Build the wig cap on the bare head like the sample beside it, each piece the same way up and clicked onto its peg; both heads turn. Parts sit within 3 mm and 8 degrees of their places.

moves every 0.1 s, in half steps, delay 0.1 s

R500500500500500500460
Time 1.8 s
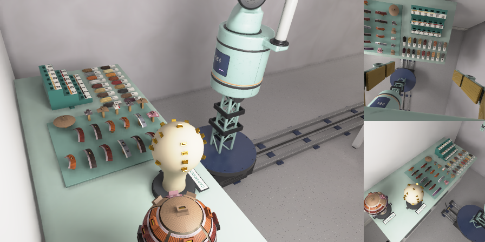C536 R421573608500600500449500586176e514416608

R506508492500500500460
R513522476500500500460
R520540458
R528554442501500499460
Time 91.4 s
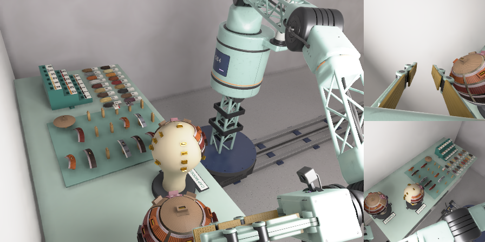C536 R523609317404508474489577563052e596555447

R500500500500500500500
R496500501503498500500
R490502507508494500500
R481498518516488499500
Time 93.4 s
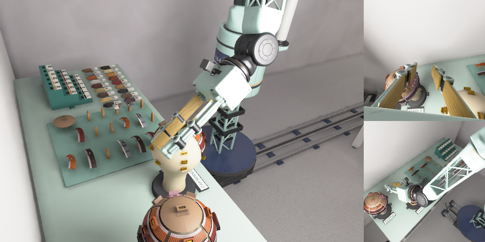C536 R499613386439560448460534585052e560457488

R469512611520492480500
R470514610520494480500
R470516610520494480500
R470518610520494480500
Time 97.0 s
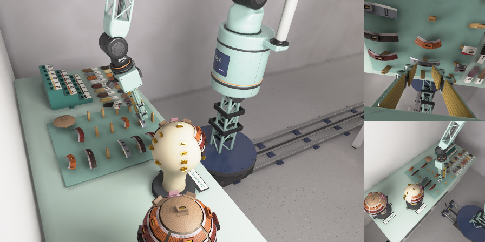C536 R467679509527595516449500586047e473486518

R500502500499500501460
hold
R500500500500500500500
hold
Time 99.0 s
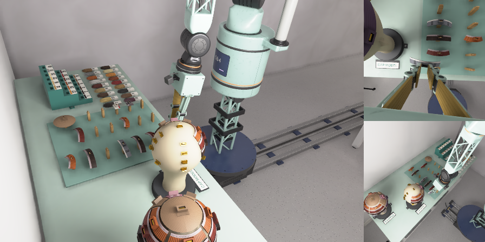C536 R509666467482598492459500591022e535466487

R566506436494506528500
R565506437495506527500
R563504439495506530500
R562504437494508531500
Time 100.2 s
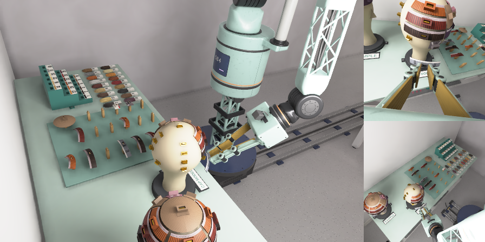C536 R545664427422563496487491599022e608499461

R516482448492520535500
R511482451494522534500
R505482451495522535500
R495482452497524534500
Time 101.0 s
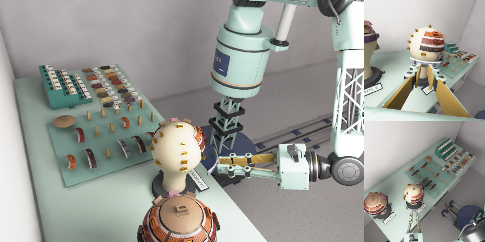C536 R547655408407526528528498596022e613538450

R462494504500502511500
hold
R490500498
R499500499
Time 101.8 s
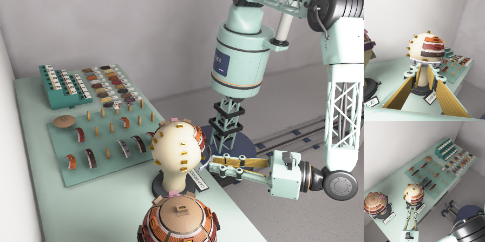C536 R541654408407519530531500595022e609541449

R479498507
R482498507
R482498507
R479498507
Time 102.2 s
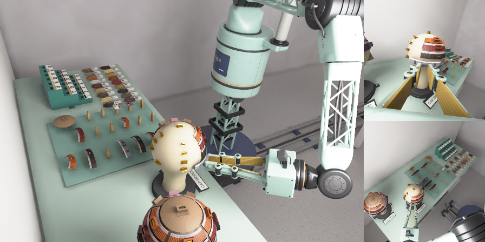C536 R537654409407519530531500595022e607539449

R473500507
R470502509
R470502509
hold
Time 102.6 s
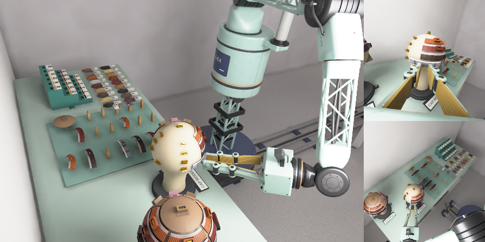C536 R536653410407519530531500595022e606538449

hold
R490502504
R503502500
R504502499
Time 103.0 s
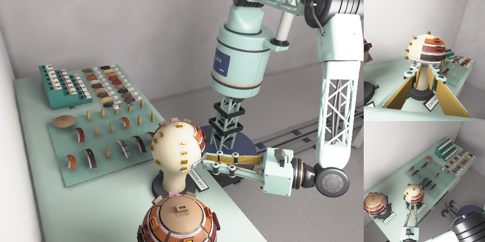C536 R536653410407519530531500595022e606539449

hold
hold
R496500501500502500516
R496500501
R496500501
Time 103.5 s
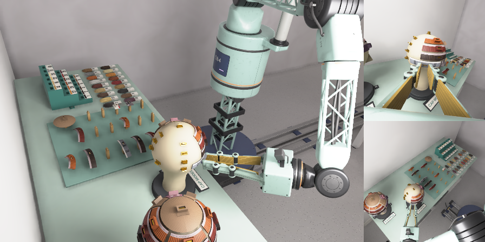C536 R536653410407519530531500595023e606539449

hold
hold
hold
hold
hold
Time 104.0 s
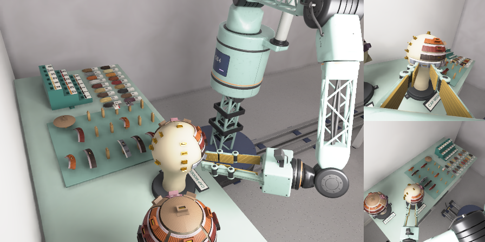C536 R536653410407519531531500595038e606539449

R516504499500496497500
R533510502497492494500
R539520523496484487500
R532532547496476479514
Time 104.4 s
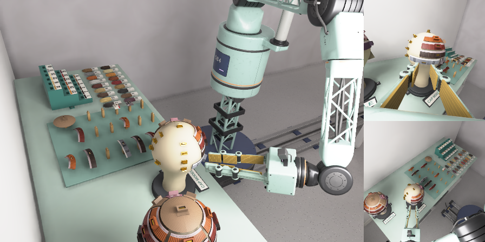C536 R541656411406523524525500597038e611535451

R522536577496476473500
R511534592498478469500
R492524603499484467500
R473512607500490466500
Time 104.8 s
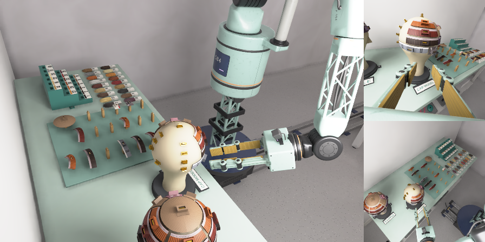C536 R543663430409540505506500600052e614515456

R453500604503496466500
R442490601505500468500
R431484592505502468500
R424480585505502468500
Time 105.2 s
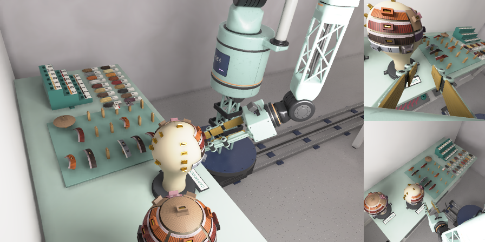C536 R532662451419559501499498600052e599494462

R416480577505504470500
R411480567503504472500
R407484548500502472500
R408486534498500475500
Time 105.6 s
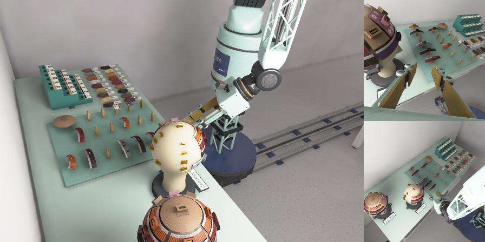C536 R514658465433575501499497600052e571477471

R406490521496500476500
R404492513496498479500
R399492509495496480500
R400498506492494480500
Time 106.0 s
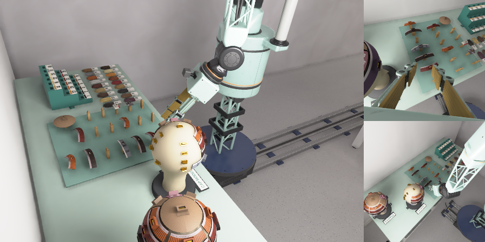C536 R493656468446584498496500600052e543468483

R397498506490494481500
R392498504490492481500
R391502503492490483500
R390502507492488483500
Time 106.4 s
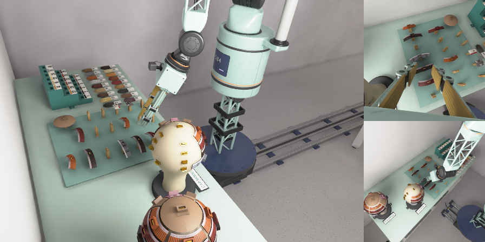C536 R471656469459591491492506599052e518464498

R388504508490488484500
R385504511492488486500
R387504513493486484500
R398504516496486487500
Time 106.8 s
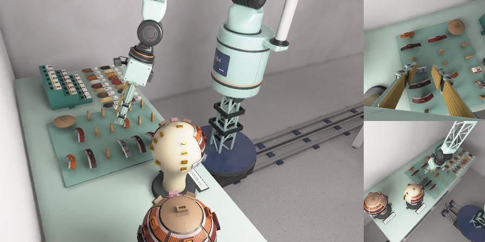C536 R447658471472595484483512598052e496466513

R413504517497488491500
R422502512499490493500
R411502517500488492500
R396506525502486490500
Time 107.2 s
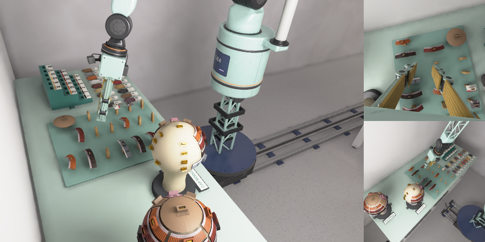C536 R429659476481596481476515596052e482470523

R389510532504482490500
R393514537507480490500
R398518544510480493500
R398524547513480493500
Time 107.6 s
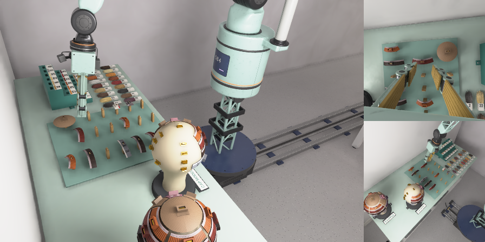C536 R406662484492598485464512592052e467480533

R405528548517480495500
R410534545520480495500
R436536532518484496500
R463536516514490500500
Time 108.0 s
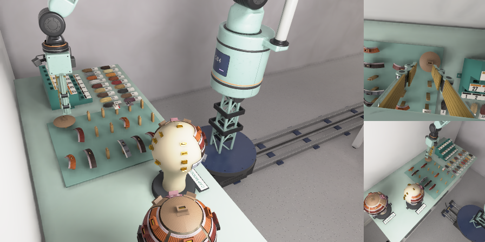C536 R388669494501600497451504587052e455496535

R487524504
R499510501503498506500
hold
R503500497
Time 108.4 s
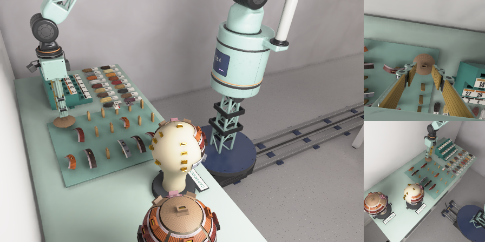C536 R386672495500600500449500586052e454500534

hold
hold
hold
R500500497
hold
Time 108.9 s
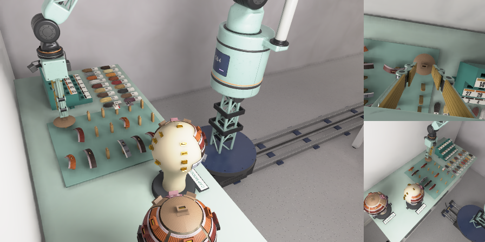C536 R386672494500600500449500586052e455499534

hold
hold
R500518500
R500534500
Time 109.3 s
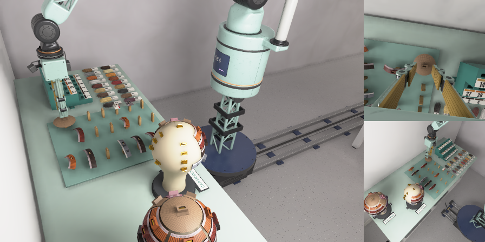C536 R386673494499600500449500586052e455500534

R501540501
R501530501500500500460
R500516500500500500460
R500510500500500500460
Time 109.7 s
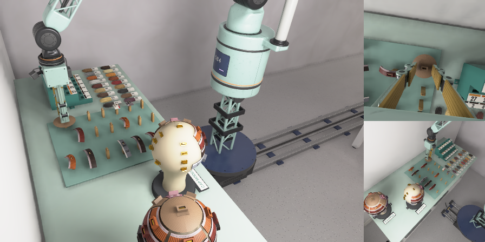C536 R386679494500600500449500586049e453505533

R501504499500500500460
R500502500500500500464
R500500500
hold
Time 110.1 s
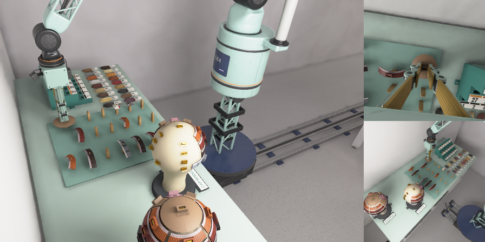C536 R386680494500600500449500586022e453506533

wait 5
R500500503
hold
hold
hold
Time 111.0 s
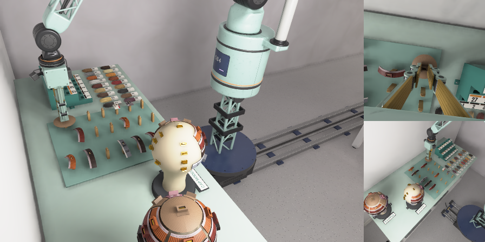C536 R386680495500600500449500586022e453506533

R500478500
R504456496
R521434485500492500500
R541428471501482499500
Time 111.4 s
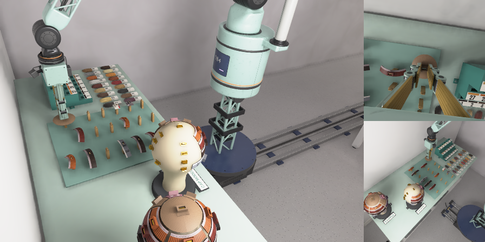C536 R387674494499600500448500586022e456499533

R561430457503476497500
R571436450503474497500
R577444447503474494500
R577444447503476494500
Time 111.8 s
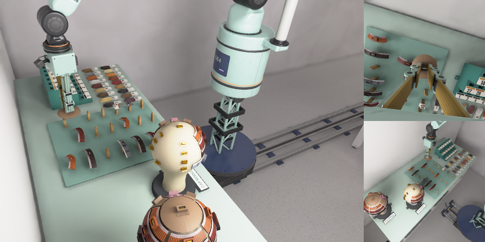C536 R400659485499600500434499575022e467485527

R579446446503476494500
R580450445501476496500
R580450445501478496500
R581452446500478494500
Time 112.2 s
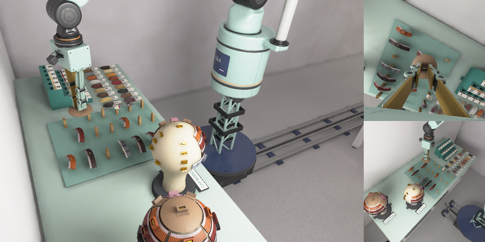C536 R417648474500600502422499563022e480475521

R581450446500478494500
R583452447499476496500
R581452446500476497500
R583454447500478497500
